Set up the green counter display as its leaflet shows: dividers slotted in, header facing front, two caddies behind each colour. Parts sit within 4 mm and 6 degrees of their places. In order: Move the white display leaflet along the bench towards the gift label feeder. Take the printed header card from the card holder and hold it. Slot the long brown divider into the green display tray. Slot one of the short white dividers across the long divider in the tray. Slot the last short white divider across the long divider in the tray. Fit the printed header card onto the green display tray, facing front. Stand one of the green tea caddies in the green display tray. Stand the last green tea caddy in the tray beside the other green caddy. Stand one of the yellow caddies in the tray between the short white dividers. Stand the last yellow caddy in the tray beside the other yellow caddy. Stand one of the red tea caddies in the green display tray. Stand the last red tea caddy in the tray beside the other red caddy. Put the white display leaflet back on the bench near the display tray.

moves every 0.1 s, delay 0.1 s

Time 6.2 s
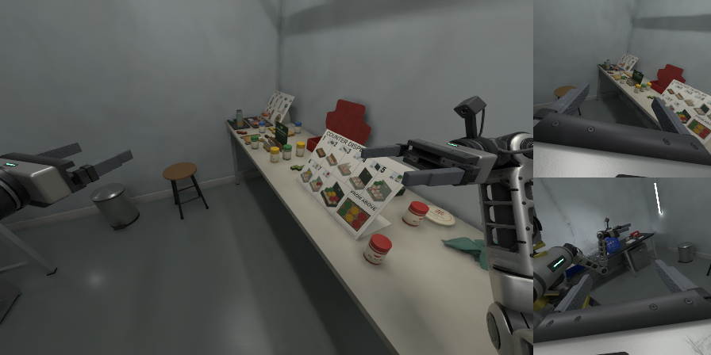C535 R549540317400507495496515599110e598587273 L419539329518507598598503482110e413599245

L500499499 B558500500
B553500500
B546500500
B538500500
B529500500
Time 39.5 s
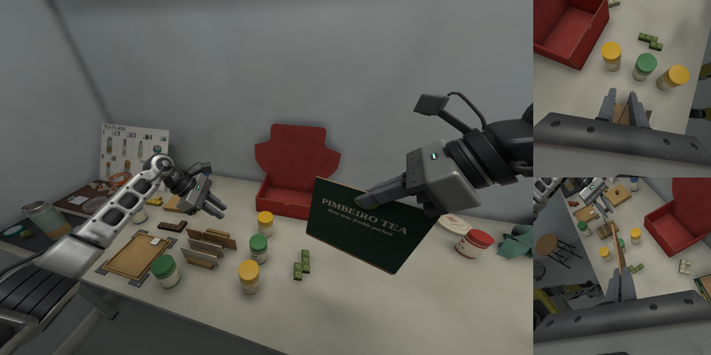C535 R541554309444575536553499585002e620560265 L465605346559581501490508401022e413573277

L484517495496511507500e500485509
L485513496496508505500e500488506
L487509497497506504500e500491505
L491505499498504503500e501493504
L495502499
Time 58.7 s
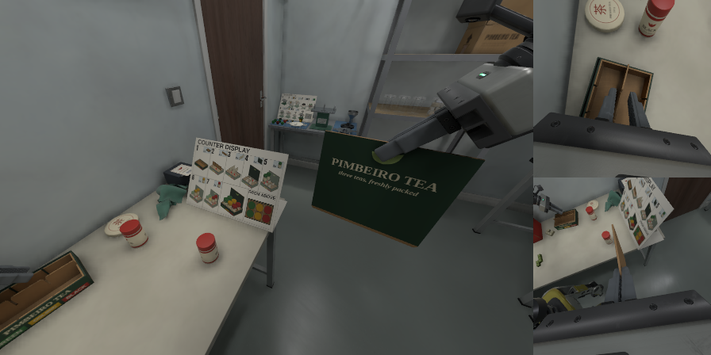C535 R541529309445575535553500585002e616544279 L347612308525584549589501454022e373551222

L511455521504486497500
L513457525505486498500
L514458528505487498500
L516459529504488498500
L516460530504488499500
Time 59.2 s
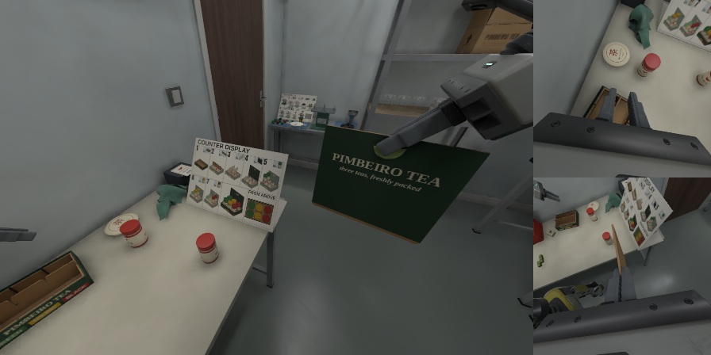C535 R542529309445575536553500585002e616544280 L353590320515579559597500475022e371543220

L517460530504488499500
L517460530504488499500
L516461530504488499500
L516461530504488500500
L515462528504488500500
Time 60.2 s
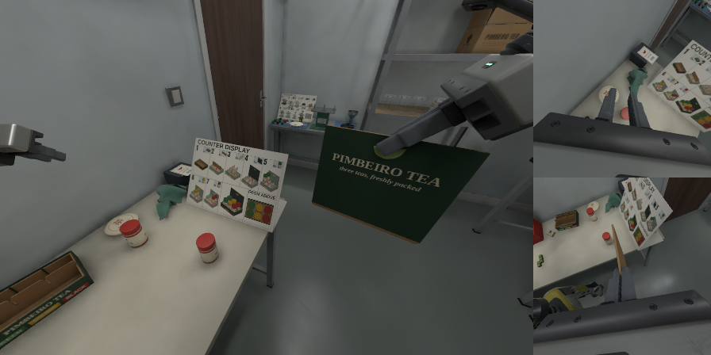C535 R542529309445575536553499585002e616544280 L368553347491571570599500513022e376549245

L499500500
hold
B499500499
B491500489
B477501472
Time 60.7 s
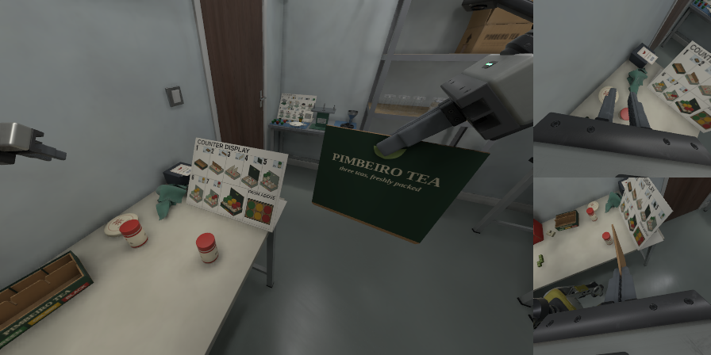C535 R542529309445575535553500585002e616544279 L368554347491571570599500513022e376549244

R502499497 L502498498 B463501455
L503497498 B454502445
B453502445
B460502453
B474501467
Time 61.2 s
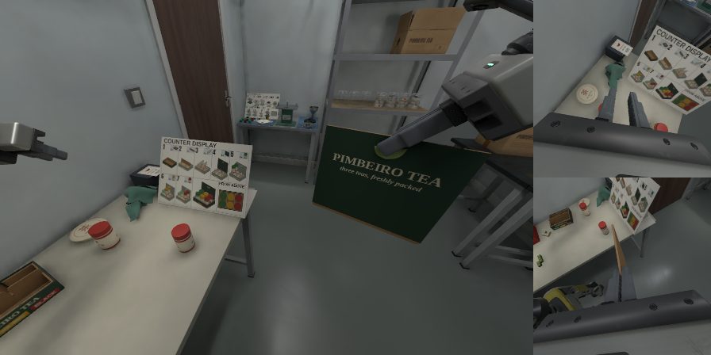C534 R542529309444575536553499585002e614544284 L368553347491571570599500513022e375549246

L498502501 B490501485
B508500491
R498501503 L498502501 B524500483
L501502503 B538499469
B549498458
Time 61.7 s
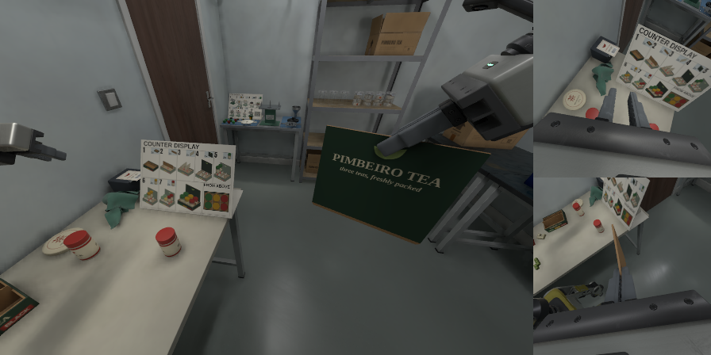C534 R542529309445575536554499584002e616544279 L368553347491571570599500513022e376549242

B555497452
R501501501 B556497450
B552498453
B544499461
B531499472
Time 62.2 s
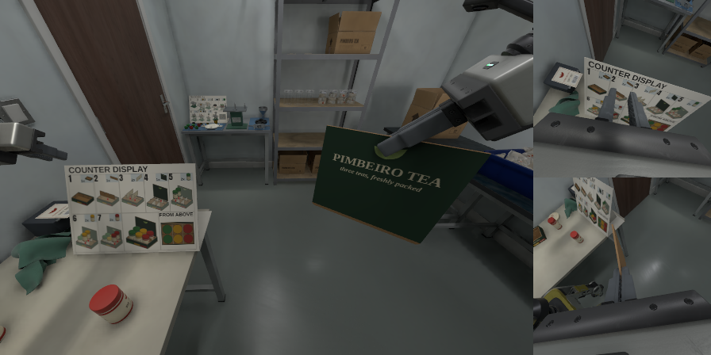C535 R542529309444575535553500585002e616544279 L368554347491571570599500513022e376549245

B516499485
R500498498 L499498496 B504499497
B499500506
L499499499 B500500513
R499501500 B502500520
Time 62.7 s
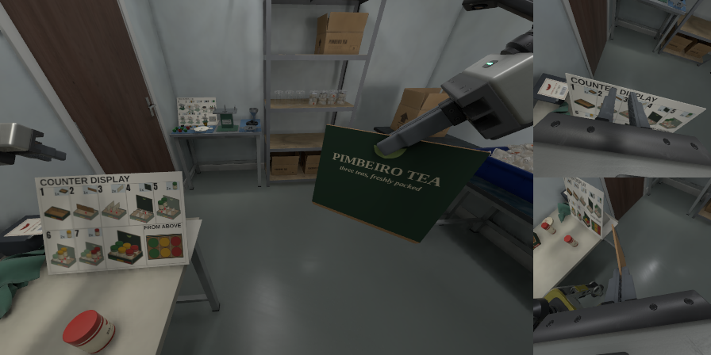C534 R542529309444575536553499585002e616544280 L368553347491571570599500513022e376549245

B503500526
R499500500 L499500499500499500500 B504501532
B505501538
B505500543
B505500549
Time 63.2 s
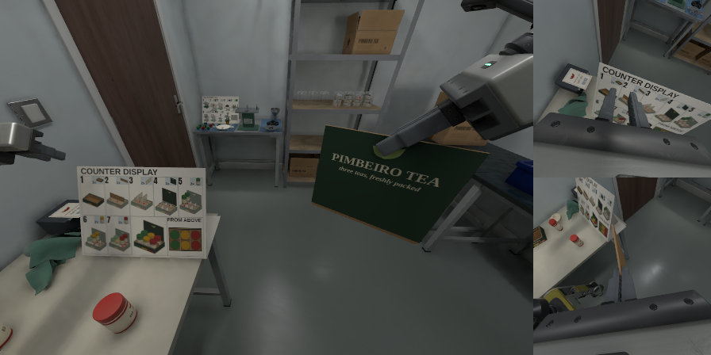C535 R541529309445575535553499585002e616544280 L367553347490571570599500514022e376549245

B506500554
L499500499 B506500559
B506500564
R500500500 L500500499 B507501568
B508501571
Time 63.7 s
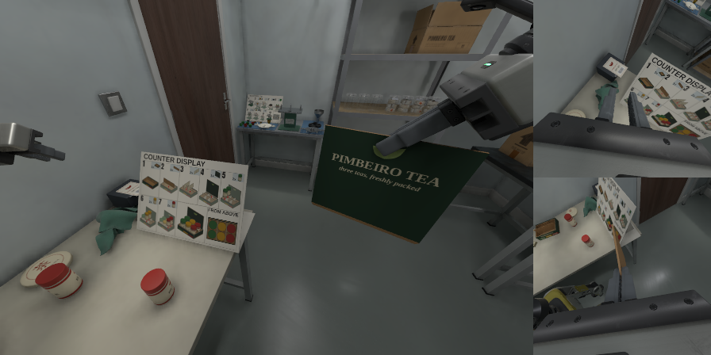C535 R541529309444575535553500585002e618544276 L367553347490571570599500514022e377549248

B508500574
B508500577
B508501579
L499500499 B508501581
R499500500 B508501582
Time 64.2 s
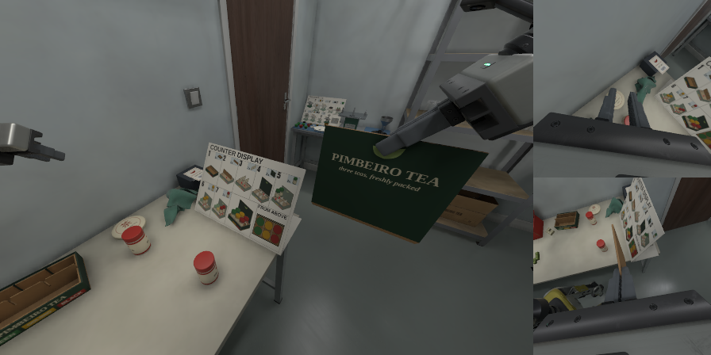C535 R541529309445575535553500585002e616544280 L367553346490571570599500514022e376549244

B509501583
B509500583
B508500582
B508501581
B508501580
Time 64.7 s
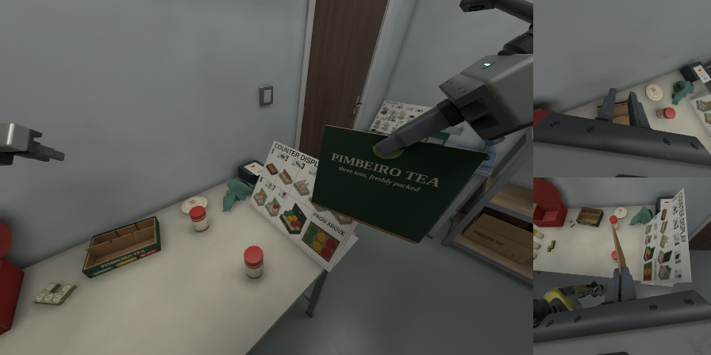C535 R541529309444575535553500585002e618544276 L367553346490571570599500514022e377549248

B508501578
B508500576
B508500572
B507500569
L500500501 B507501565
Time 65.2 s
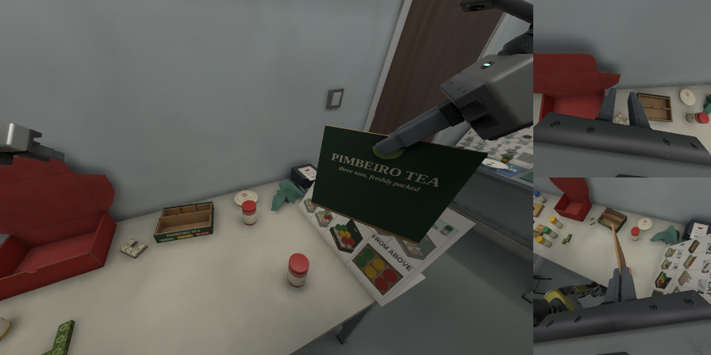C535 R541529309445575535553500585002e616544280 L367553346490571570599500514022e376549244

B506501561
B506500556
L501500500 B505500551
B505500545
B504500540
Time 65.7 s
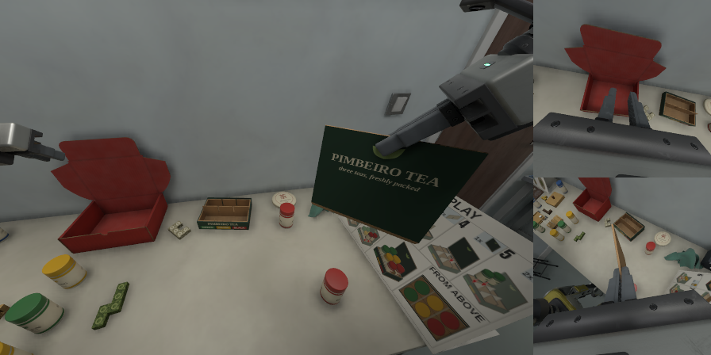C535 R541529309445575535553499585002e616544280 L367553346490571570599500514022e376549245

B503500534
B503500528
R501500499 L501499500 B502500521
R501500500 L501500501 B502500515
L501500501 B501500508
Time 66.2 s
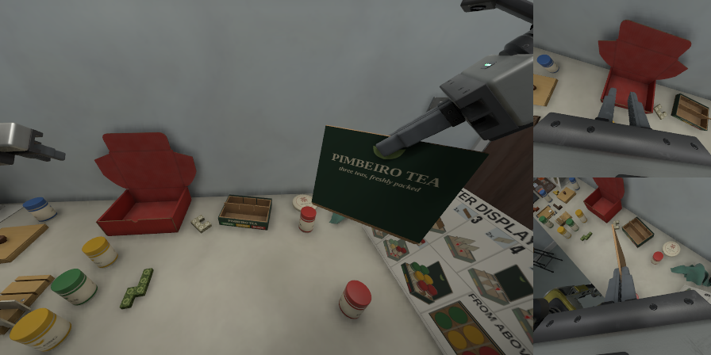C535 R541529309445575535553500585002e616544279 L368553347490571570599500514022e376549245

hold
hold
hold
hold
L498504497500497500500
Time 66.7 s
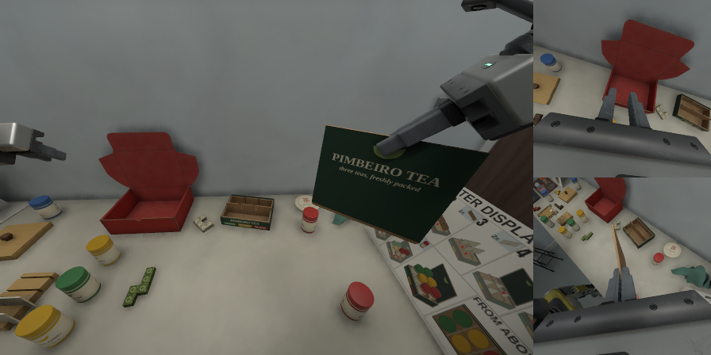C535 R541529309444575536553499585002e616544280 L368553347490571570599500514022e376549245

L496508494500494500500
L493514489499490500500
L490520484498486500500
L488524481498483499500
L488525480499482499500
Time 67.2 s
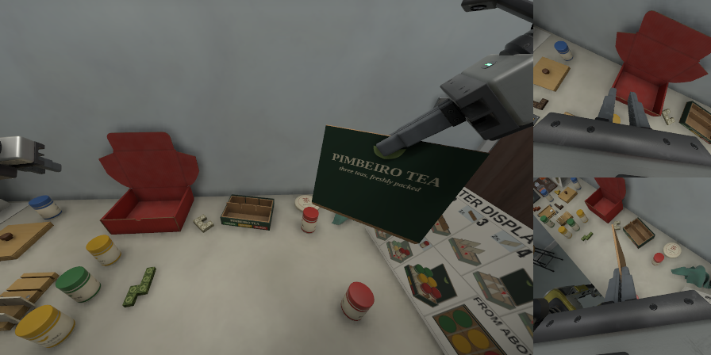C535 R541529309444575536553499585002e616544280 L364561341478572566595500532022e375549240

L488525480498482499500
L488525480498482499500
L489525480498482499500
L489525479498482499500
L488525479499482499500
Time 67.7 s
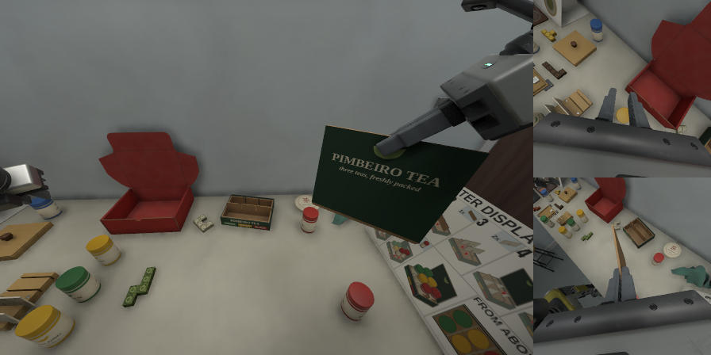C535 R541529309444575536553499585002e616544280 L357576328457575551576500565022e373549230

L489525479499482499500
L489525479498481499500
L489525479499481499500
L490525479499482498500
L490524478499482498500
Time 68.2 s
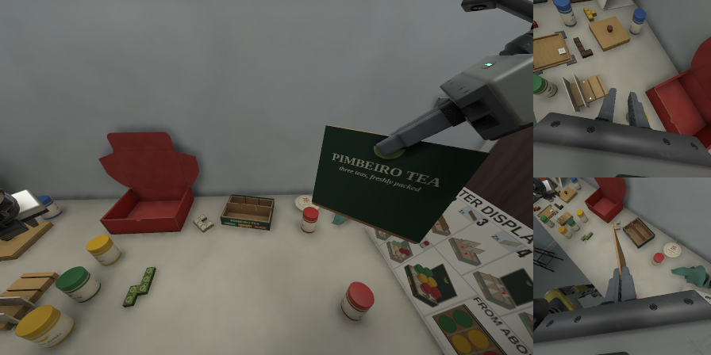C535 R541529309444575536553499585002e616544280 L352589318445576534552500586022e373551228

L490525478499482498500
L490525479499482499500
L490525479499482499500
L491525479499482498500
L492523480500483498500
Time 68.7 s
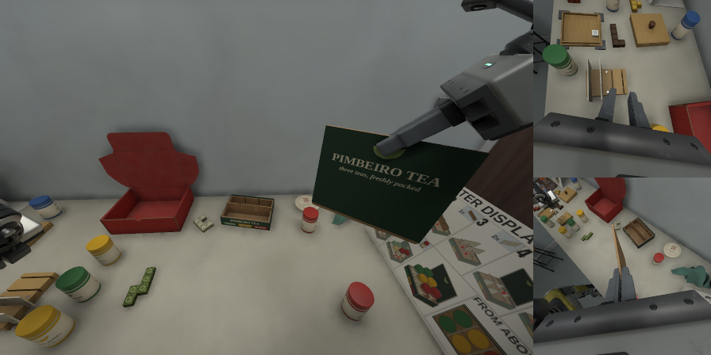C535 R541529309444575536553499585002e616544280 L346602306439578512519500598022e373554228

L492521481500484498500
L494516486500488499500
L497511491500493499500
L499505496500497500500
L500501499500499500500
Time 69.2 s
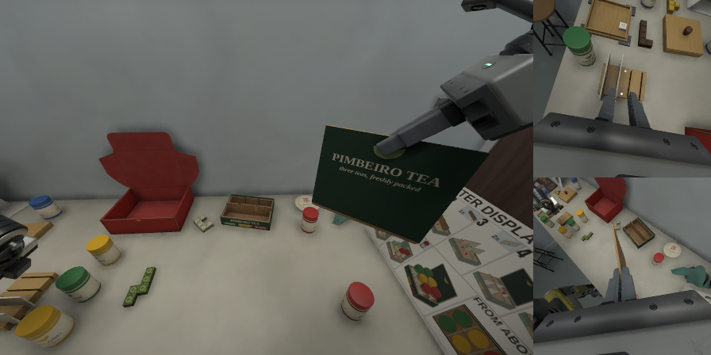C535 R541529309445575536553499585002e616544280 L343611298440580498497500600022e374557228

L500500500
hold
L499501500
L497507499
L493515498
L488525497500499500500
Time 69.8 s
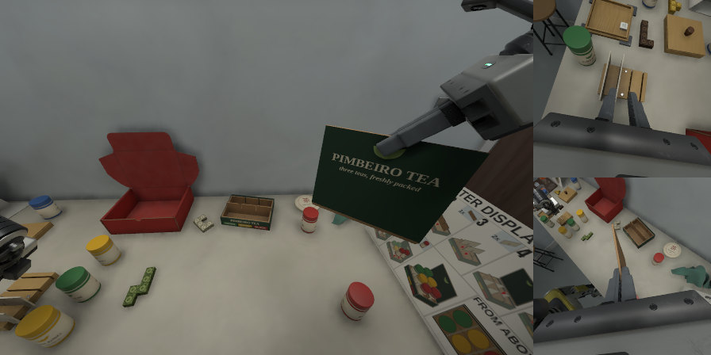C535 R541529309444575536553499585002e616544280 L342613298440580498497500600022e374557228

L484533496
L484532496
L487526498
L492517499500500500500
L495510500
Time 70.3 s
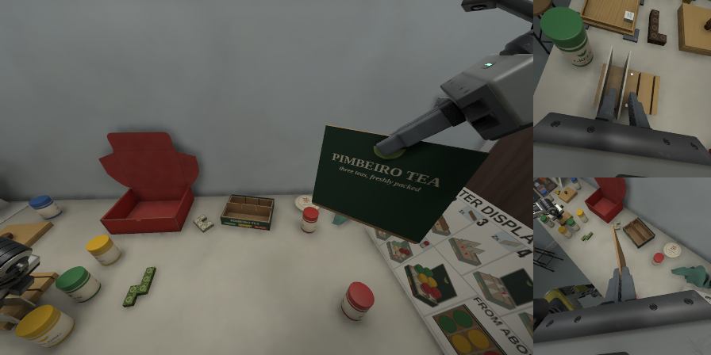C535 R541529309445575536553499585002e616544280 L335628296440580498495500600022e377563229

L498505500
hold
hold
L500499500500500500478
hold
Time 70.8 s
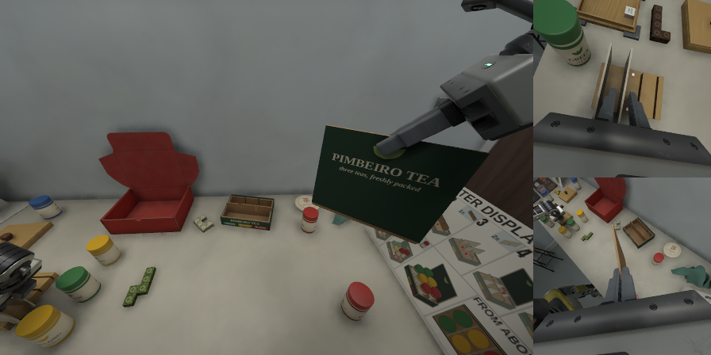C535 R541529309445575536553499585002e616544280 L334631296440580497495500600022e377564230

hold
hold
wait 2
L499498500
L500495500
L500489500
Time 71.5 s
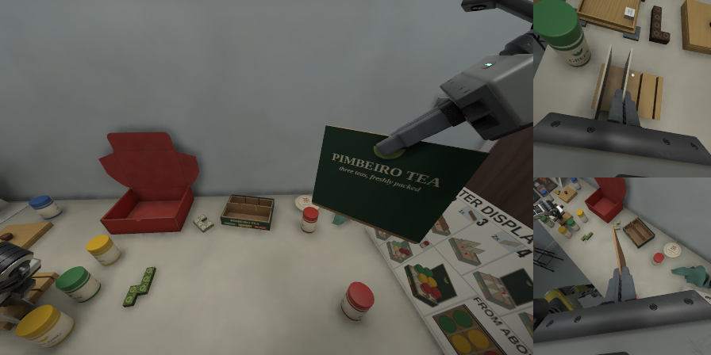C535 R541529309445575536553499585002e616544280 L334630296440580497495500600002e377564230

L500484500
L500477502
L500471505500502500500
L501469515500506500500
L502470525500509500500
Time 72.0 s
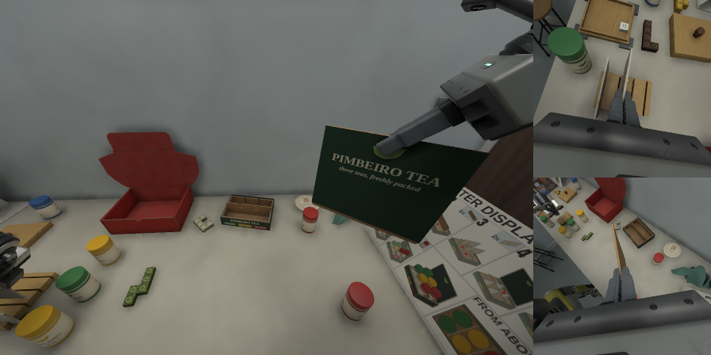C535 R541529309445575536553499585002e616544280 L334618298440580499498500600002e375559228

L506473536500513500500
L511477543500516500500
L519481545500518500500
L526483543500518501500
L532486539500517501500
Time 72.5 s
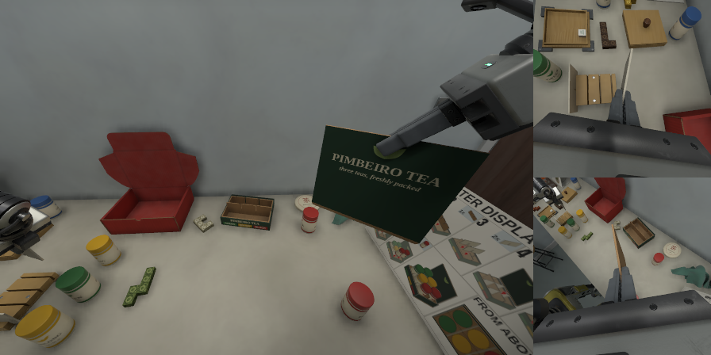C535 R541529309445575536553499585002e616544280 L342604321443580517529500596002e378561240

L537488537500516500500
L541491534500516500500
L544493531501516500500
L545495528501515499500
L547496526500514499500
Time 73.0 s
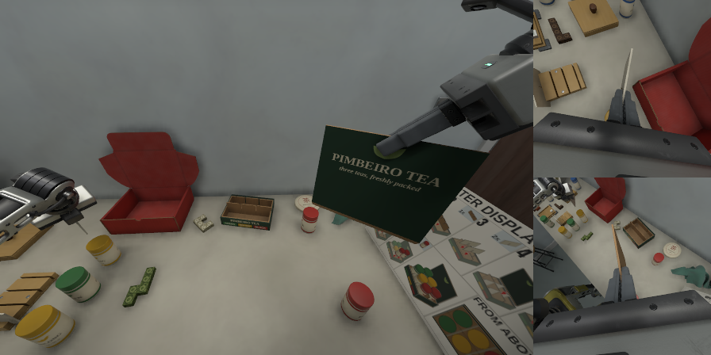C535 R541529309445575536553499585002e616544280 L364599340450580534557500582002e383564250

L548498524500513500500
L549499523500513500500
L549500521500513500500
L550501520500513500500
L550502519500512500500
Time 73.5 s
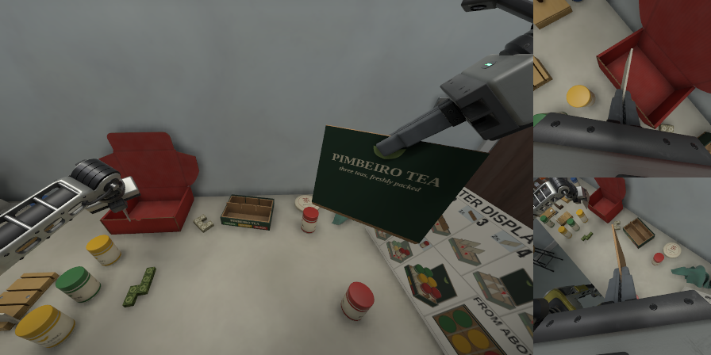C535 R541529309445575536553499585002e616544280 L392598353460580545575500566002e390567261

L550502518500512500500
L550504517500512499500
L551504516500512499500
L551505515500512500500
L552506515501512500500
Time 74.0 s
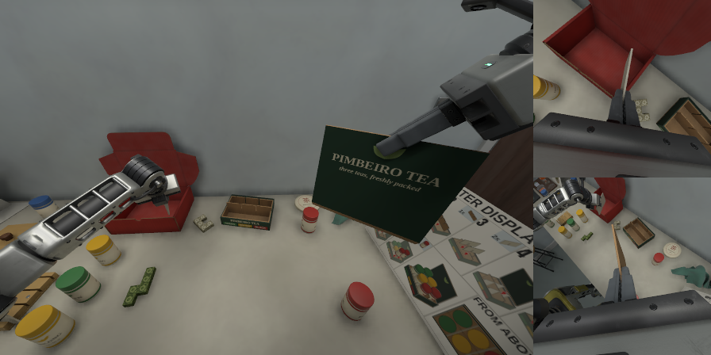C535 R541529309445575536553499585002e616544280 L420601362472580553588500547002e401570271

L552506514501513500500
L551507513500513500500
L551508513500512500500e521494517
L552509512500512500500e521492517
L551509511500513500500
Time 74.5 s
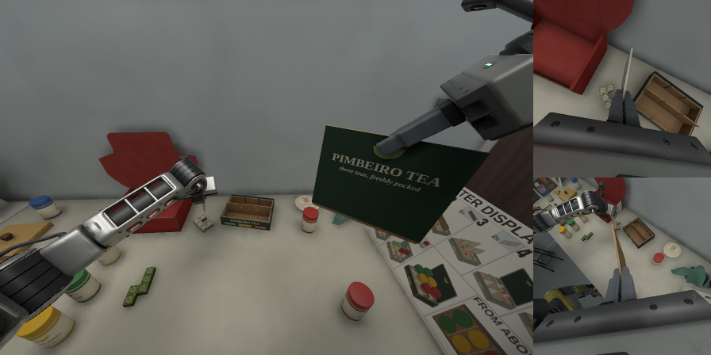C535 R541529309445575536553499585002e616544280 L445604370483580558596500527002e412570278

L552511510500514499500
L552512510500514499500
L551513510500514500500
L548513509500515500500
L544513508500514500500
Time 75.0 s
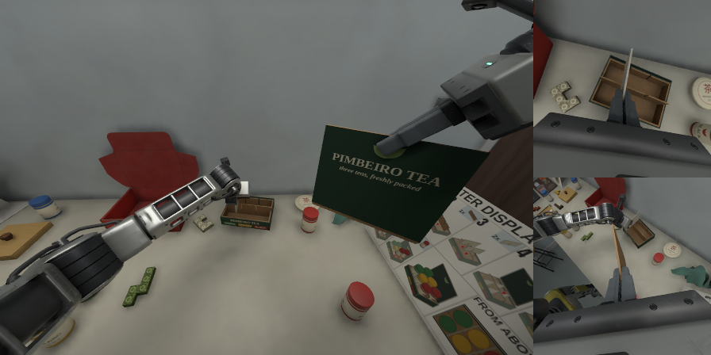C535 R541529309445575536553499584002e616544280 L474611376500580560600500500002e428569286

L533510505501510500500
L521506503501507499500
L510503501
L502501500500501500500
L500500500
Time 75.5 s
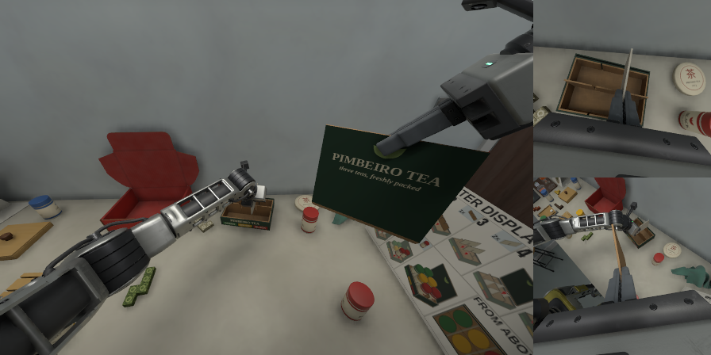C535 R541529309444575536553499585002e616544280 L487615378509580560599500486002e438569288

hold
L500500500
L500501500
L501503500
L501507499
L501509499
L501510499
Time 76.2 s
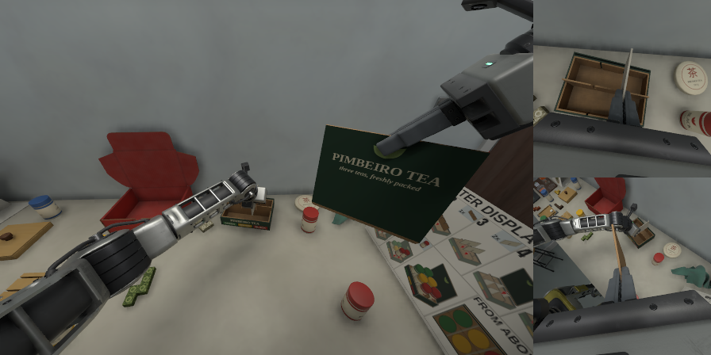C535 R541529309445575536553499585002e616544280 L487617378508580560599500486002e439569288

L501510500
L500508500
L499504500
L499502500
hold
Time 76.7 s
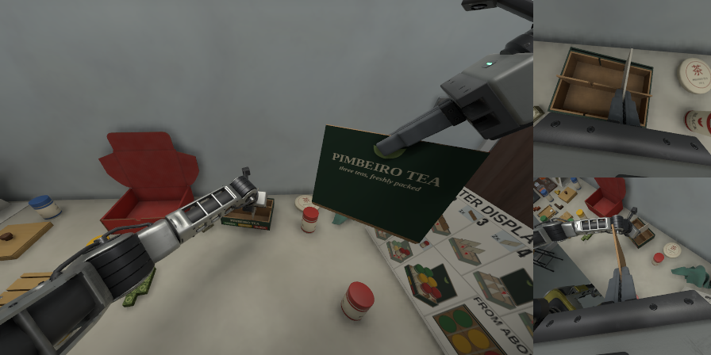C535 R541529309445575536553499585002e616544280 L487621378508580560599500486002e440571287

hold
hold
hold
L500500500500501499500
hold
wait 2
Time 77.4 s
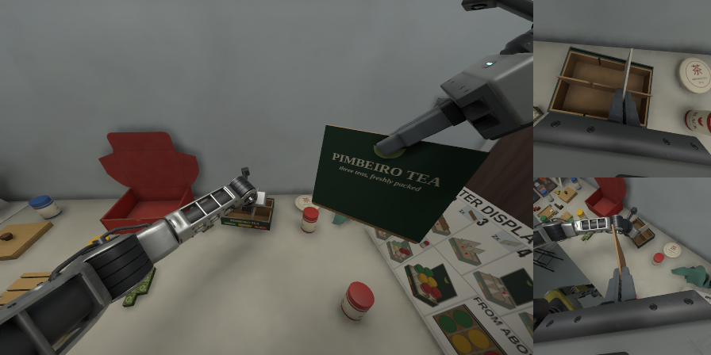C535 R541529309445575536553499585002e616544280 L487621378510580560599499485002e439571287

hold
L500500500500500499500
hold
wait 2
L500500500500499499500
hold
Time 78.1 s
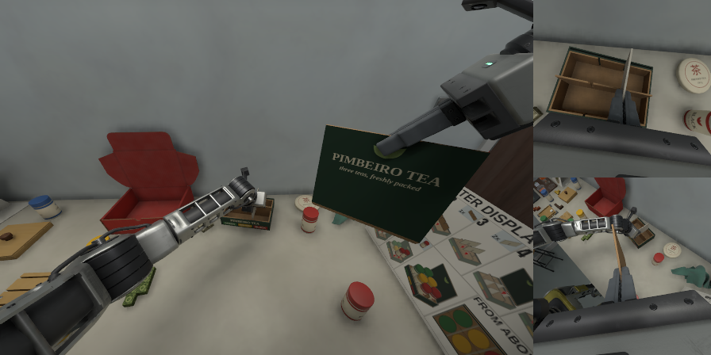C535 R541529309445575536553499585002e616544280 L487621378510580560599498485002e439571287

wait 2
L500501500
L500503500
L500505500
L500506500
L500507500
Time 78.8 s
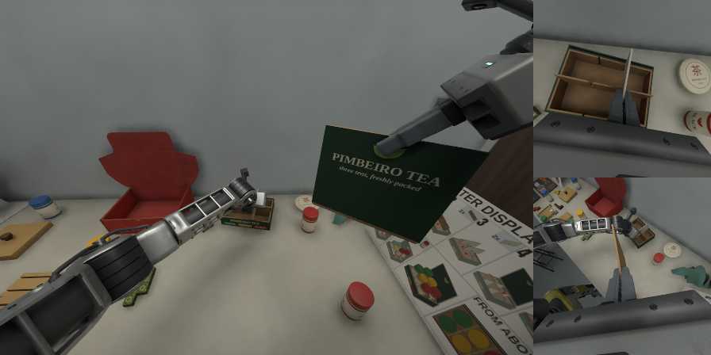C535 R541529309445575536553499585002e616544280 L487622378511579560599497486002e439571287

L500508500
L500501500500500500500
L500494501500500500500
hold
L500500500
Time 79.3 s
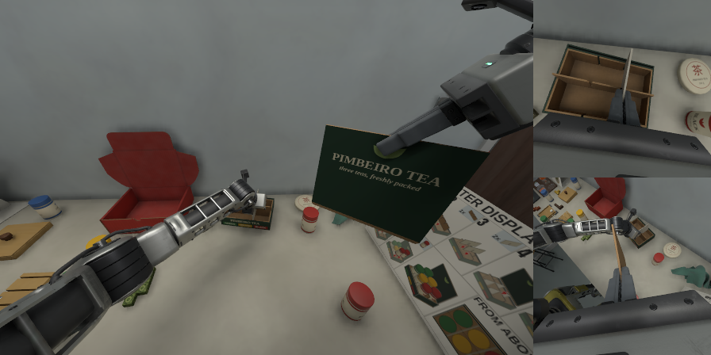C535 R541529309445575536553500585002e616544280 L487622378511579560599497486002e439572286

hold
hold
L500498499
L500496499
L500493500
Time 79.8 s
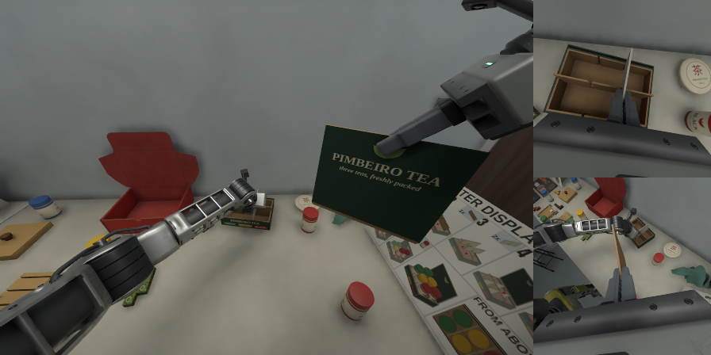C535 R541529309445575536553499585002e616544280 L488622378511579560599497486002e439571287

L500491501
L500492500
L500494500
hold
hold
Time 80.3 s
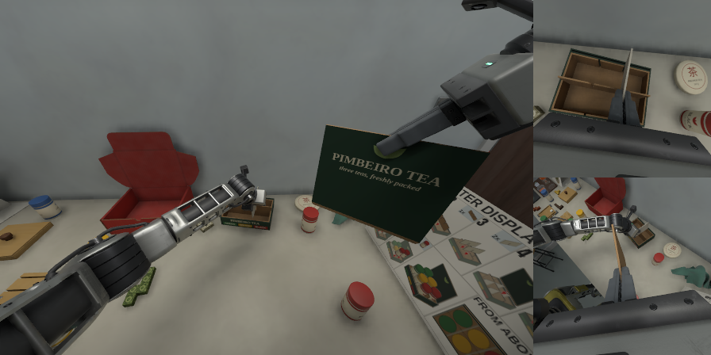C535 R541529309444575536553499585002e616544280 L487618378511579560599497486002e438570287

hold
L500501500500500501500
L501502500
L501504500499500502500
L500506500
L500505500
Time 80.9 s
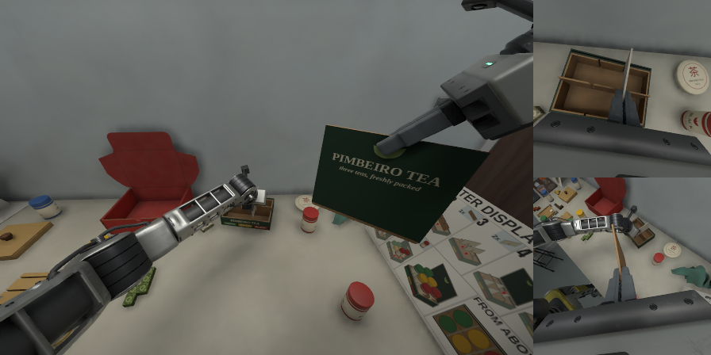C535 R541529309445575536553499585002e616544280 L488619378509580559599499486002e440570287

hold
L500501500
hold
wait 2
L500501500
L500503500
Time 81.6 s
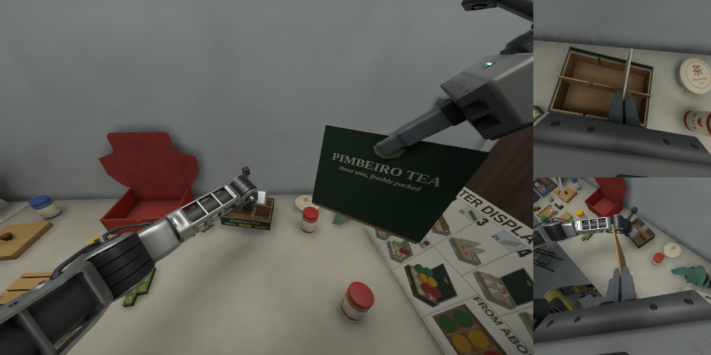C535 R541529309445575536553499585002e616544280 L488620378509580559599500486002e440570287

L500505500
L500505500
L500505499
L500505499
L500505500
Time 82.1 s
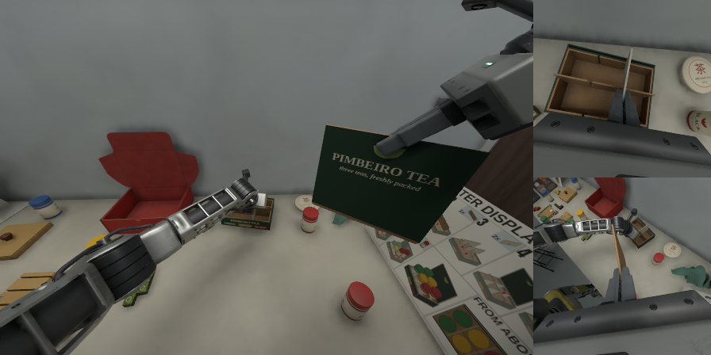C535 R541529309445575536553499585002e616544280 L488623378509580559599500486002e441571287

L500505500
L500505500
L500505500
L500505500
L500505500
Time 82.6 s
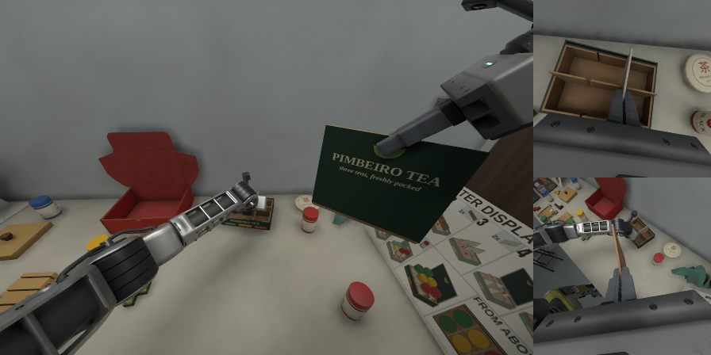C535 R541529309445575536553499585002e616544280 L488626378509580559599499486002e442572287

L500505500
L500505500
L500505500
L500505500
L500505500
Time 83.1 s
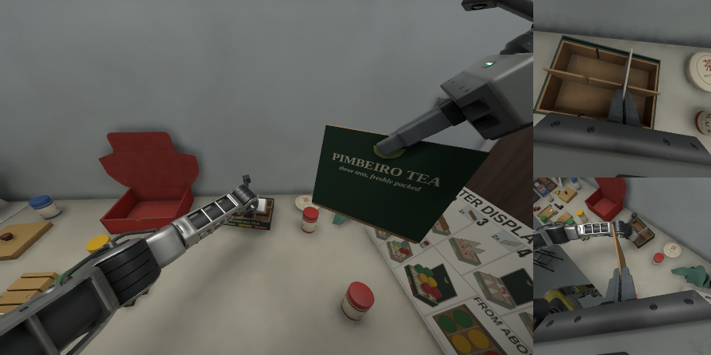C535 R541529309445575536553499585002e616544280 L488629378509580559599500486002e443573286

L500505500
L500505500
L500505500
L500504500
L500500500
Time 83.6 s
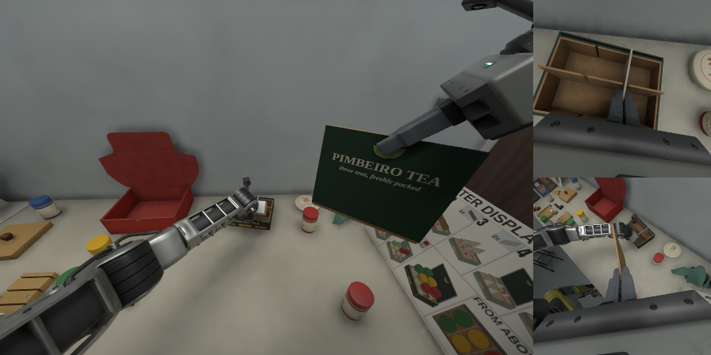C535 R541529309445575536553499585002e616544280 L488631378509580559599500486002e444573286

hold
hold
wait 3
L500500500500500500520
hold
hold
